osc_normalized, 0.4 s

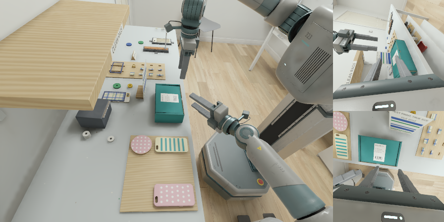R 592 -84 987, 0 0 -100, 0 -100 0, 70. L 543 59 935, 53 -83 -19, -34 0 -94, 50. Base. Camera 718 538 1410, -8 -65 -75, -100 3 8

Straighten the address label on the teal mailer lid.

done
